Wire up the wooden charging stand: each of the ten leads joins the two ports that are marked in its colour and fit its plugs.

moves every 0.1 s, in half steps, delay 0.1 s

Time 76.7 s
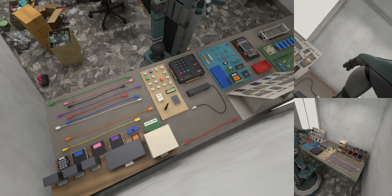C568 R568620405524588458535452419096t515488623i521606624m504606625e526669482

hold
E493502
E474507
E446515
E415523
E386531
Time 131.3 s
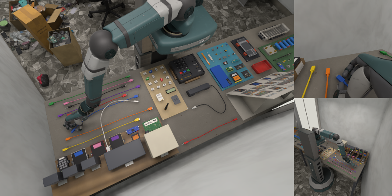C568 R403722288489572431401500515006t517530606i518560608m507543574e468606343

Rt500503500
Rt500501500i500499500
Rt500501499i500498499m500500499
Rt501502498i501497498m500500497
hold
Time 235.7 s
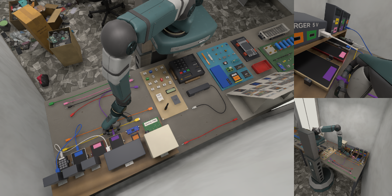C568 R461715284514591462408498461001t519534607i519556608m507545562e486581326

hold
R499504496
hold
hold
R498502494
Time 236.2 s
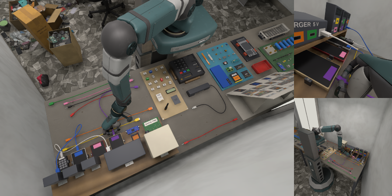C568 R461715284514591462408497461001t519534607i519555608m507545562e486582326

hold
R500502493
hold
hold
hold
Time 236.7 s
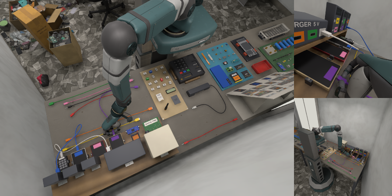C568 R462715284514591461408498461001t518534607i519556608m507545562e486582326

hold
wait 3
R498500494
R497500492501498502500
hold
R497498490
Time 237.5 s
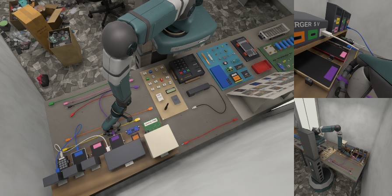C568 R462715284514591462408497460001t518534607i519556608m507545562e486582326

hold
Rt503523485
R497500492
hold
hold
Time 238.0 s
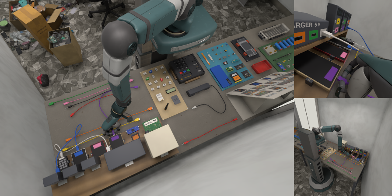C568 R462715283514591462408497460001t517534607i519556608m507545562e486582326

hold
R497500490
hold
R497500490
hold
hold
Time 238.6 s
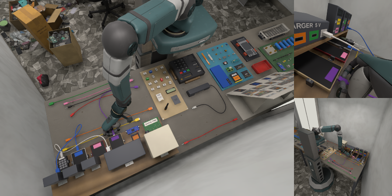C568 R462715283514591462408497460001t515534607i518556609m507545562e486582326

hold
R498502491
hold
R498502491
R498504491
R498502491
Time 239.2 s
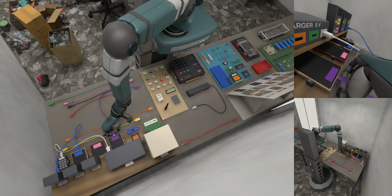C568 R462715283514591461408497460000t514535606i518556609m507545562e486582325

hold
hold
hold
R501498494
R502496496501498502500
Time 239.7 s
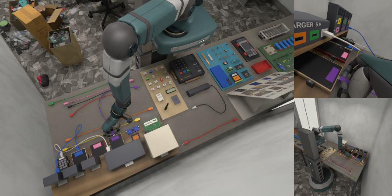C568 R462716282514591462408498460000t513536605i519556608m507545562e486582325

R502496496
R504496495
hold
hold
hold
R503496498
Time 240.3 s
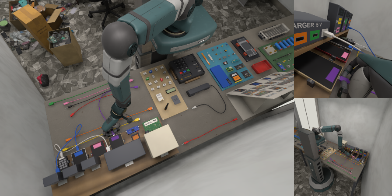C568 R462716282515591462409498459000t513536605i519556608m507545562e487582325

hold
R504496499
hold
R506496498
R505496496
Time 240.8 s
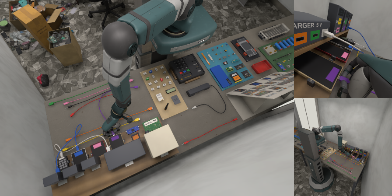C568 R462715282515591462409498459000t513537605i518557609m507545562e487582325

hold
R505496496
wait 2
R503496500498502501500t504511494i503488493
R501498502497504500500t500501500i500499500
R501498502t500498500i500502500
R501498502t500496500i500503499
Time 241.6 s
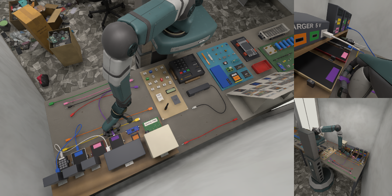C568 R462715282514591461408498461000t512536605i518558609m507545562e487582325

R501494502t502494500i500505499m500499503
R499490506t504494501i500505499m500498507
R495490516501502502500t504498501i500503499m500499509
R488496524502502503500m500499507
R488504524i500499500m499501505
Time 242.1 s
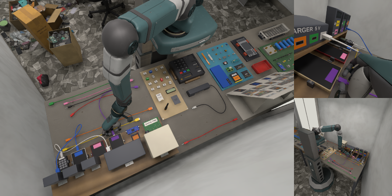C568 R462713285514591461408497461008t516530606i518564608m507543570e485580327

R491510522504502502500t501501500m499501503
R497508512503500500500
hold
Rm500500501
hold
Rt500504500i500495500
R496504498t500504500
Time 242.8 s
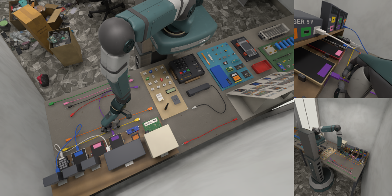C568 R460715288512592463408497462007t518532606i518563608m506544574e484581328

R492510496t500504500i500495500
Ri501494500
Ri501494500
Rt500501500i501494499
Rt500499499i500497498
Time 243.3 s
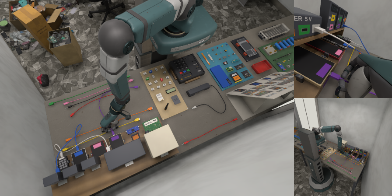C568 R459716288512592463408497462000t518536606i519555609m506544574e484582328

Rt501508495i502491494m500500498
Rt503518489i504483488m500500497
R504496499t503522486i504481485
R509492498i503481486m500500497
R506494495i504481485m500500497
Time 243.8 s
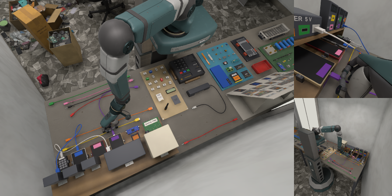C568 R459716288513592463408497462000t517538605i520552607m506544571e484581328

R504498492m500500497
R504498489498500501500t504521486i505480485m500500497
R505500486m500500497
R505500484500498500500m500500497
R505500484500498500500
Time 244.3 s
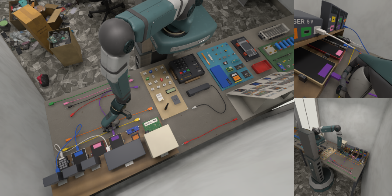C568 R460715287513591462408497462000t517538605i519552607m506544567e485582327

R503498488m500500497
R503498488
hold
Ri505479484m500501499
hold
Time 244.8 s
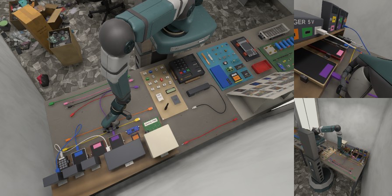C568 R461715287514591462407498462000t517539605i519553608m506545563e485582327

R501498492t503514491i504485489m500500502
R500496497t502502499i501498497m500499504
R500496497t501493501i499508500m500499509
Rt501491502i499509500m500500506
R496496495t501490502i499509500m500500504
R496494498501500502500t500495501i499507501m500500502
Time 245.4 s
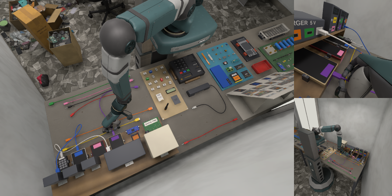C568 R461715287513592462408497462006t518532607i518561607m506544571e485581327

R495476514502500503500t500499500m500500502
R498458537506498505500i500500501m500500502
R511462559511490512500i500497500m500500503
R525480571516482515500m500500502
R535496574520478517500t500501500
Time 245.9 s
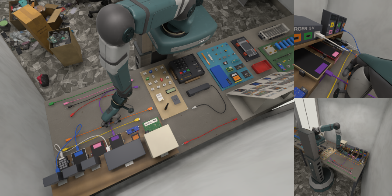C568 R463708299508595470411493455008t518531607i518563608m506543574e484572331

R537502572522476516500
R537504572523474518500
R538504571522474519500
R540506573520474517500
R538506574522476516500
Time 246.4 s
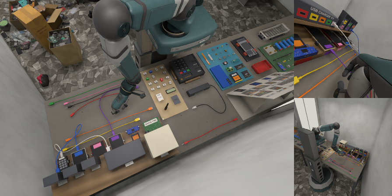C568 R473709319496599490426491434007t518531607i518563608m506543574e481573334

R538504574522476516500
R538504574522476516500
R536506575524476515500
R536506571522478513500
R531504562518482511500
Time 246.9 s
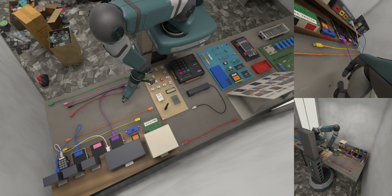C568 R482710340482598509444497417007t518531607i518563608m506543574e477579336

R526504551516484511500
R514502529
R503500510504498502500
hold
R500500500
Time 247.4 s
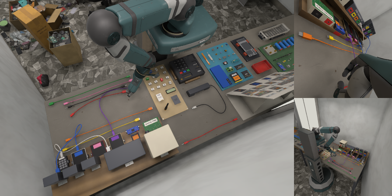C568 R486710347476596514450500413007t518531607i518563608m506543574e474583337

R501500502500500500500t499494500i499505500
R503504508502492509500
R505508516505486516500
R506510521507482522500i500502500
R508512524508478527500
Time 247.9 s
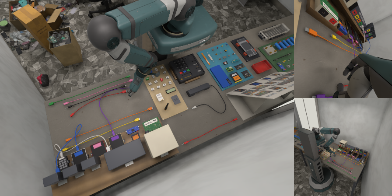C568 R486711350465592514458498409015t517526607i517568608m506543574e473590337

R511514524509478528500
R511514524509480528500
R509514526510480527500
R509516526510482527500
R508522521508486524500
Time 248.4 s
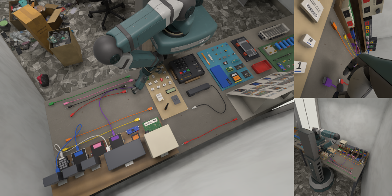C568 R488715357439578513477498403015t517526607i517568608m506543574e471611339

R508526517507488520500
R504530509
R501528504502498503500
R501518502
R500506500500500500500
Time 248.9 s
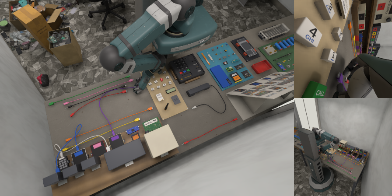C568 R489721359432572512483500402015t517526607i517568608m506543574e473623341

hold
hold
Rt500505500i500495500
hold
Ri501495500
Ri501495500
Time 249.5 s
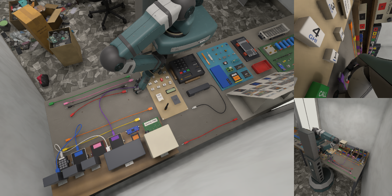C568 R488721359432572512482500402009t517530607i518564608m506543574e473623341

Rt501501500i501495500
Rt500502500i500495500
Rt500498499i500499499
Rt500501498i500498498m500500499
Rt500502498i500497497m500500497
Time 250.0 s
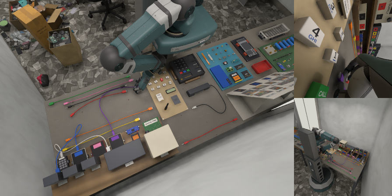C568 R488721359432572512482500402007t517530606i518560608m506543574e473623341

Rt501504499i501496499
Rm500500497
Rt500502500i501496499m500500497
R502500499499502498500t500502499i501495498m500500497
R500500493498506487500m500500497
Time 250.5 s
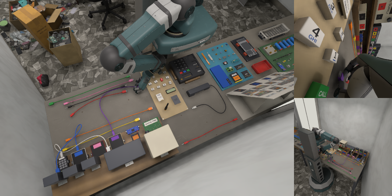C568 R489721359432572512482500402005t518532606i519560608m506544569e473623340

R499500486496512475500
R501500482493516470500m500500497
R501500482492518469500
R500500483490522470500
R500500483490524473500t499501500m500501498
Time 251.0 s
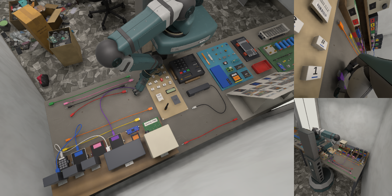C568 R490722355455588515467500406004t518532606i519560608m506544566e472609337

R501500484490524473500
R501500484489524476500
R501500484488526477500
R501500484488528477500
R499500486486528478500
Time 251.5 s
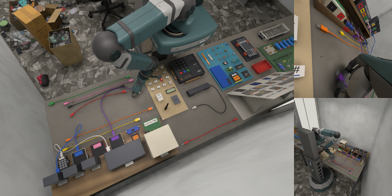C568 R491722351481597513445500416005t518532606i519559608m506545564e473599336

R499500486486530481500
R500500487484530482500
R500500487485528484500
R500500487484528485500
R500500487482530486500
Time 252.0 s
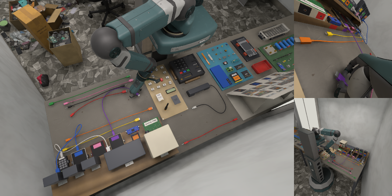C568 R492722347499600501424500435005t518532606i519559608m506545564e473596336

R502502489482530486500t499500500i500497498m500500502
R503502488480530487500
R503500488479528488500m500499503
R502500486479528488500
R502502486477528490500
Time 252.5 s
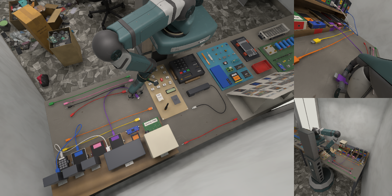C568 R492722342509598480409500458005t517532607i518559608m506544567e474599335

R502502486476526491500
R502500486474526492500
R502502486472524493500
R502502483471522494500
R502502483471520494500
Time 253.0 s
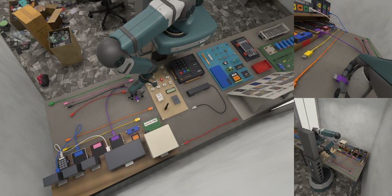C568 R493722337509589455402500481005t517532607i518559608m506543567e476607333

R504502485471518494500
R502502486475514496500
R500500493493502500500
R499498498511492502500
R499498498520486503500
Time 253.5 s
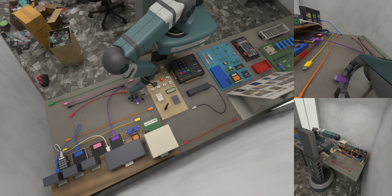C568 R493722334507582444401500487005t517532607i518559608m506543567e478612331

R500500500520484503500
R502500499512490503500
hold
hold
Rt501502498i501497498m500500501
R499494498t501505497i501494497
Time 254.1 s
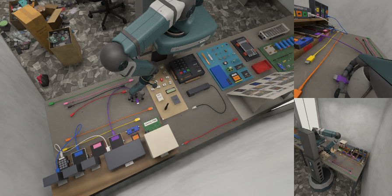C568 R493722334510587452402500480005t517532607i518559608m506543567e478607331

R494472495500500500500t501509495i502490495m500501499
R487448490t501509495m500500497
R470434477t501510495i502488494
R453434468501502502500m500500497
R437440460501504502500m500501498
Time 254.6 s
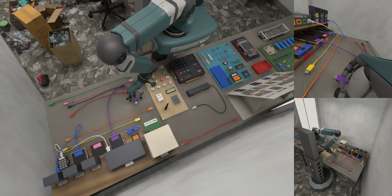C568 R488711331509588453402500480004t518532607i518559608m506544565e477589332

R428446457501504502500m500501498
R424450455502502503500
R424450455502502503500
R424450452
R424454452501502502500
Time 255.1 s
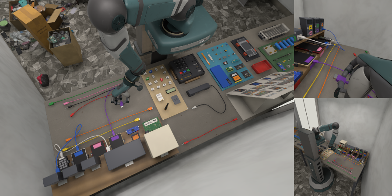C568 R469697318506588454402498483005t518532607i518559608m506545563e480564340

R423460448502500503500
R424464442502498503500
R426474438502498503500
R428482434501496502500t500512494
R429488428501496502500t500513493i503487492
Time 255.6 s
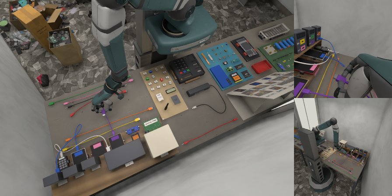C568 R448688303505589455402497481005t518532607i518559608m506545563e483556343

R429492426502496503500t500515492i503485491
R430494427502494503500t501517490i504483489
R433496428t501519488i504481487
R432496426500496503500t502522487i504479486
R434498425501494504500t502523486i505479485
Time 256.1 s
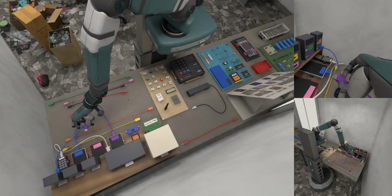C568 R429686282506590457403496477005t518532607i518559608m506545563e482563340

R447508420501492504500
R465520414500490503500t502523485
R487528412501490502500
R502530419501488502500
R513528430500490503500
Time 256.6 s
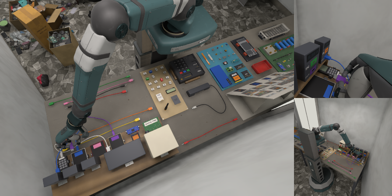C568 R419690259508591459405494469004t518532607i518559608m506545563e481578331

R516520445498492501500
R513510470t502521487i505480486
Rt501517489i504483489m500501499
R502500499t500513492i503486492m500501498
Rt500510494i502489494
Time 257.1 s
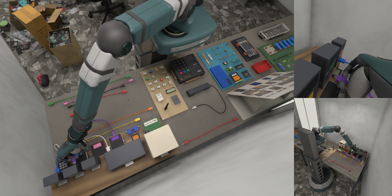C568 R422694250509591459407493464005t518532607i518559608m506545563e482584328

hold
R502504493m500500501
R504506485500500497500
R504506485
R503504490499500498500
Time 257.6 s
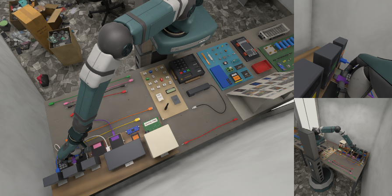C568 R422694248510591459407495464005t518532607i518559608m506546562e483586328

R502500496
R502498496
R502500493
R504500492
R504500492t501512493i503486491
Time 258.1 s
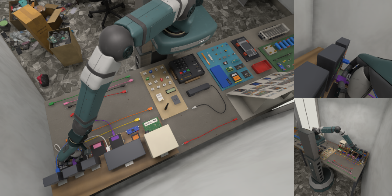C568 R423695246511590459407495464005t517533607i518559609m506546562e483587327

R504500492500500500500t502515492i504484490
Rt503517490i504482488
R502502496500500500500t503519489i504480486
Rt504521487i505479484
Rt504522486i505478483
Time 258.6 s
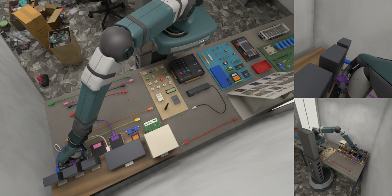C568 R423695245511590458407495464005t516533607i518559609m506546562e483587327

hold
hold
hold
hold
R503500498
R505502494
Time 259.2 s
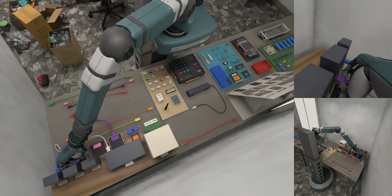C568 R424695245511590458407495464004t516533607i518559609m506546562e484587327

R506502491
R506500491500500500500
hold
hold
R503502498t502512494i502487493
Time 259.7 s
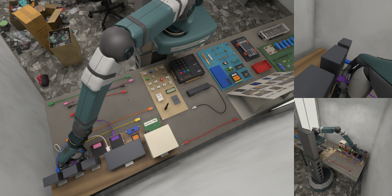C568 R424695245512590458407496464004t515533607i518559609m506546562e484587327

R504500502t501500500i500499500
R502500503t500498500i500502500
R499498506t500495500i500504500
R495478516501502502500t500493500i500507499m500499503
R487458532500504500500t501496500m500498507
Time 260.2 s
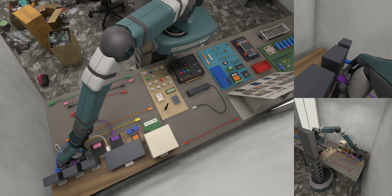C568 R424693246511590458407495465011t515529607i518564609m506545563e484584327

R479454558500510500500t501499500i499503499m500498507
R473466580500512497500t502501500m500499507
R471482592500516497500i500499500m500500505
R472494596499516498500m500500504
R475506596499516498500i500499500
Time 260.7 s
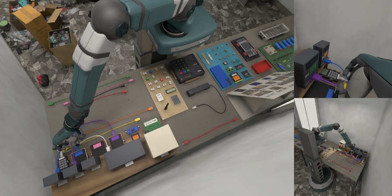C568 R417685267507590456403496476012t517528607i517566608m506543573e480571336

R476514598499516498500
R476518598499518498500m500500501
R476520601499518498500
R474520599500518497500
R476520598500518497500
